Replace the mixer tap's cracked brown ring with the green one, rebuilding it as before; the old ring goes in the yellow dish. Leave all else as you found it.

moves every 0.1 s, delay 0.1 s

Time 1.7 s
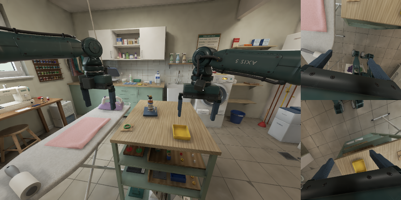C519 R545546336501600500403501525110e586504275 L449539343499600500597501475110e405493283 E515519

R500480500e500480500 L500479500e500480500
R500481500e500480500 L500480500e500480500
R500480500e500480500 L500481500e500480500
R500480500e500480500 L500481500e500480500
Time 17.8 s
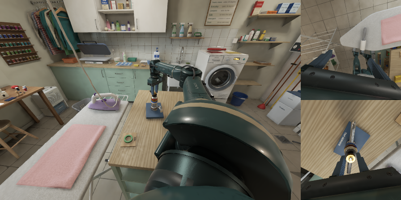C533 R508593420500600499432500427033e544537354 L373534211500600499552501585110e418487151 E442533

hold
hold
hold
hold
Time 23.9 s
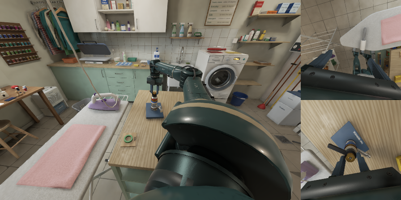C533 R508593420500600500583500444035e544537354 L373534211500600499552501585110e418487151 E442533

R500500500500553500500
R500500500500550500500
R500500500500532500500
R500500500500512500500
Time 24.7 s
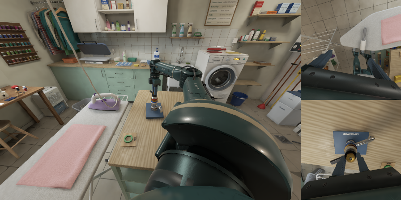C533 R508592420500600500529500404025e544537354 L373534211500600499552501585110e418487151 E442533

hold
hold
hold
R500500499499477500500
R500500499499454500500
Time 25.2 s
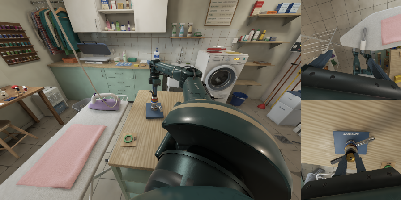C533 R508592420500600500541500409024e544537354 L373534211500600499552501585110e418487151 E442533

R500500499500444500500e499497500
R500500499500443500500
R500500499500443500500
R500500499500443500500
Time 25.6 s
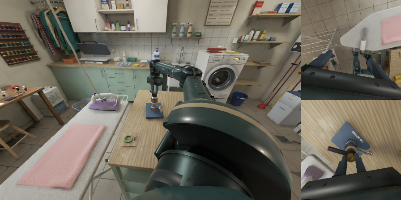C533 R508592420500600500591500458024e544537354 L373534211500600499552501585110e418487151 E442533

R500500499500443500500
R500500499500443500500
R500500499500443500500
R500500499500443500500
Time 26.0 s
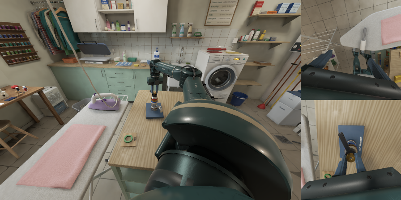C533 R507592420500600500588500548024e544537354 L373534211500600499552501585110e418487151 E442533

R500500499500443500500
R500500499500443500500
R500500500500443500500
R500500500500443500500e500497500 Le500500500
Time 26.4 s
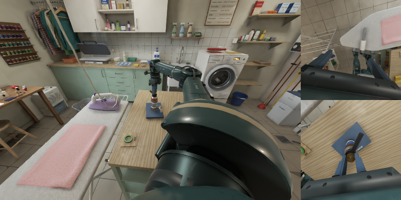C533 R507592420500600500523500597024e544538354 L373534211500600499552501585110e418487151 E442533

R500500500500443500500
R500500500500443500500
R500500500500443500500
R500500500500443500500
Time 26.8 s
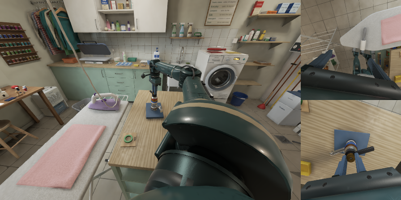C533 R507592420500600500443501582024e544537354 L373534211500600499552501585110e418487151 E442533

R500500500500443500500
R500500500500443500500
R500500500500443501500
R500500500500446501500
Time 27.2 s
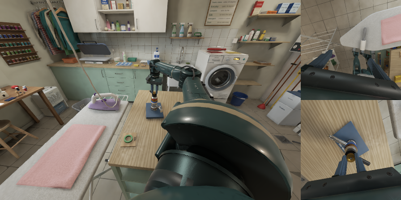C533 R507592420500600500401500513024e544537354 L373534211500600499552501585110e418487151 E442533

R500500500500459500500
R500500500500474500511
R500500500500488501500
hold
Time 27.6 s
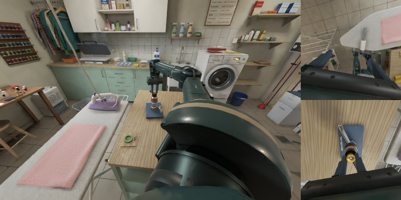C533 R507592420500600500404500471034e544538354 L373534211500600499552501585110e418487151 E442533

R500500500500500500500
R500500500500503500500
R500500500500522500500e499496499
R500500500500542500500
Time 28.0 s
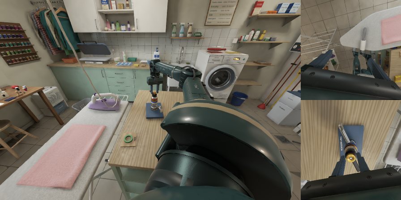C533 R508592420500600500401500483035e544537354 L373534211500600499552501585110e418487151 E442533

R500500500500551500500
R500501500500553500500
R500500500500554500500
R500500500500554500500
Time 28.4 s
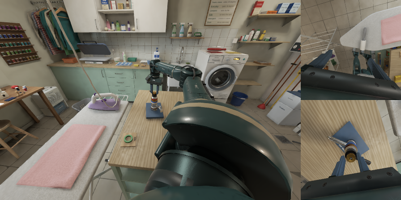C533 R507592420500600500417500556035e544537354 L373534211500600499552501585110e418487151 E442533

R500500500500554500500
R500500500500553500500
R500500500500553500500
R500500500500553500500
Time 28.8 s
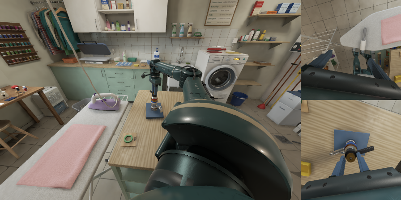C533 R508592420500600500481500598035e544537354 L373534211500600499552501585110e418487151 E442533

R500500500500554500500
R500500500500554500500e499497500
R500500500500553500500
R500500500500553500500
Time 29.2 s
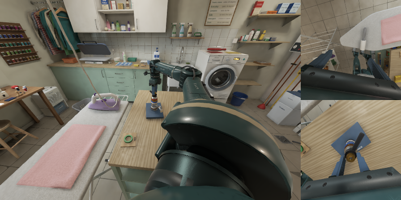C533 R507593420500600500556500583035e544537354 L373534211500600499552501585110e418487151 E442533

R500500500500554500500
R500500500500554500500
R500500500500553500500
R500500500500554500500
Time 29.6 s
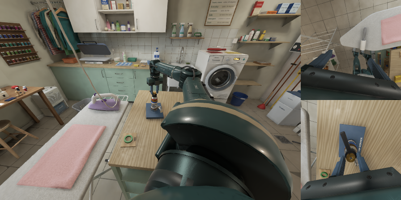C533 R508593420500600500598500519035e544538354 L373535211500600499552501585110e418487151 E442533

R500500500500554500500
R500500500500553500500
R500500500500553500500e501497500 Le500501500
R500500500500554500500
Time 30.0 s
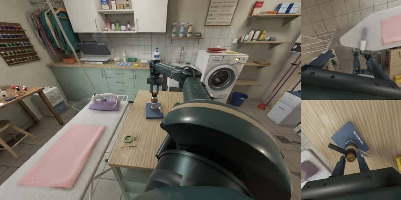C533 R508593420500600500583500444035e544537354 L373534211500600499552501585110e418487151 E442533

R500499500500554500500
R500500500500550500500
R500500500500532500500
R500500500500512500500
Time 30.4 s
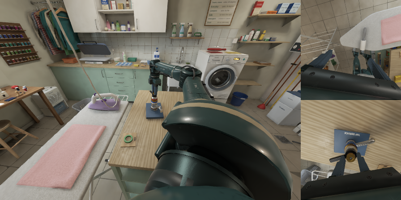C533 R507593420500600500534500406035e544537354 L373534211500600499552501585110e418487151 E442533

hold
R500500500500500500481
hold
hold
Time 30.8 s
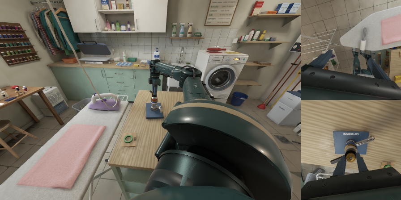C533 R507593420500600500529500404025e544537354 L373534211500600499552501585110e418487151 E442533

hold
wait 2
R500500500500477500500
R500500500500453500500
R500500500500444500500
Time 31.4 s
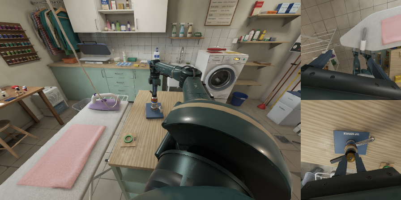C533 R507593420500600500550500413024e544537354 L373534211500600499552501585110e418487151 E442533

R500500500500443500500
R500500500500443500500
R500500500500443500500
R500500500500443500500e500497500 Le500501500
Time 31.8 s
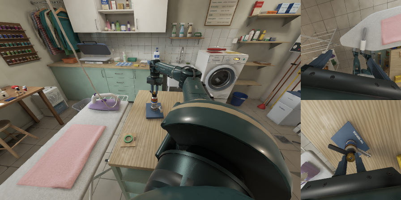C533 R507592420500600500598500478024e544538354 L373534211500600499552501585110e418487151 E442533

R500500500500443500500
R500500500500443500500
R500500500500443500500
R500500500500443500500
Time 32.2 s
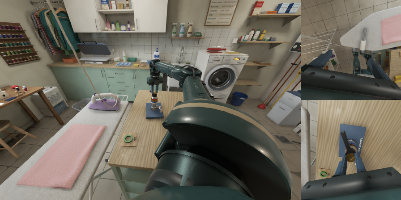C533 R507592420500600500582500558024e544537354 L373534211500600499552501585110e418487151 E442533

R500500500500444500500
R500500500500443500500
R500500500500443500500
R500500500500443500500
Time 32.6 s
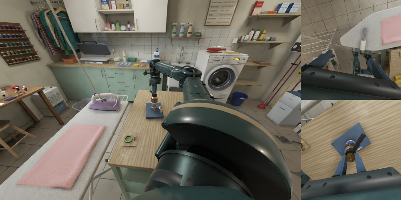C533 R507592420500600500523500597024e544537354 L373534211500600499552501585110e418487151 E442533

R500500500500443500500
R500500500500443500500e500498499
R500500500500443500500
R500500500500443500500
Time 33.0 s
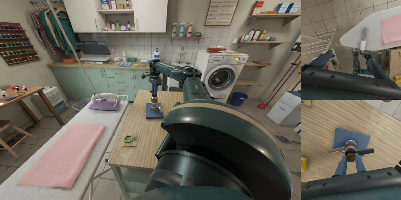C533 R508592420500600500435500576024e544537354 L373534211500600499552501585110e418487151 E442533

R500500500500443500500
R500500500500443500500
R500500500500446500500
R500500500500459500500
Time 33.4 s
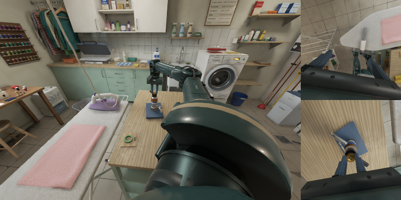C533 R507592420500600500400500503024e544538354 L373534211500600499552501585110e418487151 E442533

R500500500500474500511
R500500500500488500500
hold
hold
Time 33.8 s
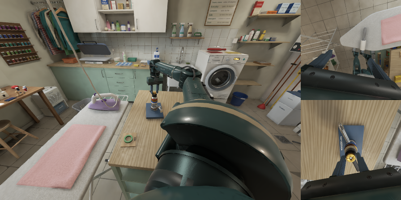C533 R507592420500600500404500471035e544538354 L373534211500600499552501585110e418487151 E442533

R500500500500504500500
R500500500500522500500
R500500500500541500500
R500500500500551500500e500497500 Le500501500
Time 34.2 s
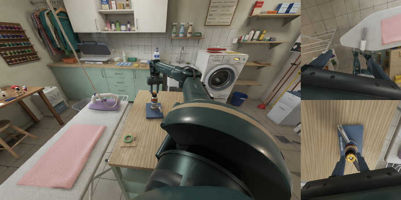C533 R507592420500600500400500492035e544538354 L373534211500600499552501585110e418487151 E442533

R500500500500553500500
R500500500500554500500
R500500500500554500500
R500500500500554500500
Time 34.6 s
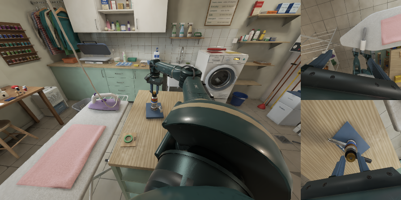C533 R508592420500600500423500564035e544537354 L373534211500600499552501585110e418487151 E442533

R500500500500554500500
R500500500500553500500
R500500500500553500500
R500500500500554500500
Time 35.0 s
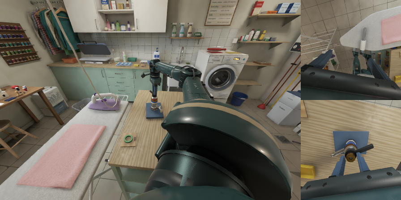C533 R508592420500600500491500600035e544537354 L373534211500600499552501585110e418487151 E442533

R500500500500554500500e502497500 Le500500500
R500500500500554500500
R500500500500553500500
R500500500500553500500
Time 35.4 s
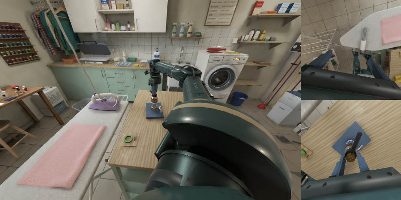C533 R507592420500600499564500577035e544537354 L373534211500600499552501585110e418487151 E442533

R500500500500554500500
R500500500500554500500
R500500500500553500500
R500500500500553500500
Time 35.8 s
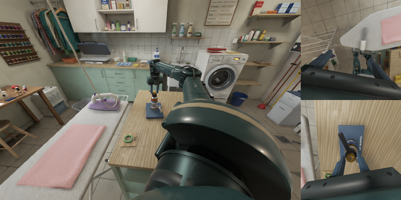C533 R507592420500600500600500509035e544537354 L373534211500600499552501585110e418487151 E442533

R500500500500554500500
R500500500500554500500e500497499
R500500499500553500500
R500500500500553500500
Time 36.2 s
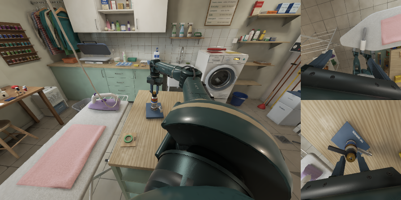C533 R508592420500600500577500436035e544537354 L373534211500600499552501585110e418487151 E442533

R500501500499550500500
R500500500499532500500
R500500500500512500500
hold
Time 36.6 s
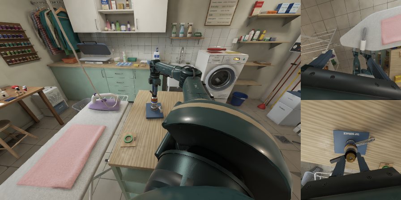C533 R508592420500600500530500404035e544537354 L373534211500600499552501585110e418488151 E442533

R500500500500500500481
hold
hold
hold
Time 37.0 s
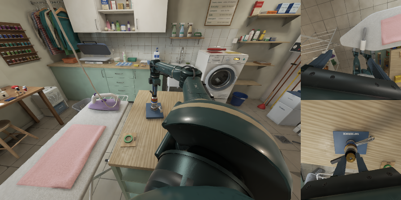C533 R507592420500600500529500404025e544537354 L373534211500600499552501585110e418488151 E442533

hold
hold
R500500500500476500500
R500500500500453500500
R500500500500444500500
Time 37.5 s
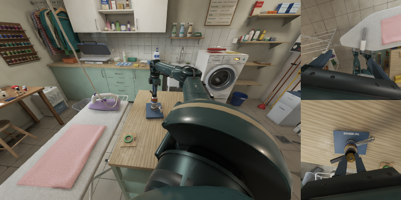C533 R507592420500600500550500414024e544537354 L373534211500600499552501585110e418488151 E442533

R500500500500444500490
R500499500500443500500
R500499500501443500500
R500499500501443500500e501497499
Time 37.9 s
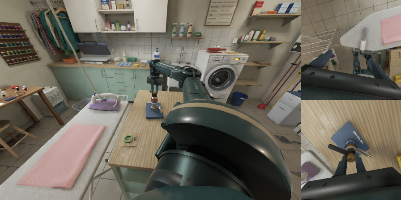C533 R507592420500600499598500478024e544538354 L373534211500600499552501585110e418488151 E442533

R500499500500443500500
R500498500500443500500
R500498500500443500500
R500498500500444500500
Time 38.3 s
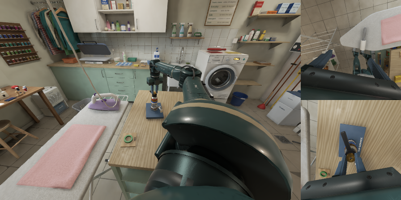C533 R507592420500600500582500558024e544537354 L373534211500600499552501585110e418488151 E442533

R500497500500443500500
R500497500500443500500
R500497500500443501500
R500497500500443501500
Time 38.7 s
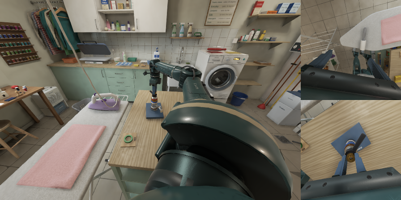C533 R508592420500600500513500599024e544538354 L373534211500600499552501585110e418488151 E442533

R500497500500443500500
R500497500500443500500e500496500 Le500501500
R500497500500443500500
R500497500500443500500
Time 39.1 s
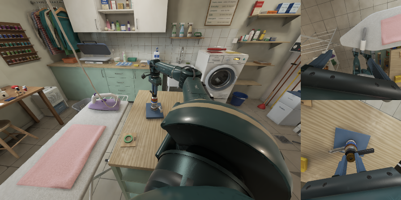C533 R508592420500600500435500576024e544537354 L373534211500600499552501585110e418488151 E442533

R500497500500443500500
R500497500500443500500
R500497500500446500500
R500500499500459500500
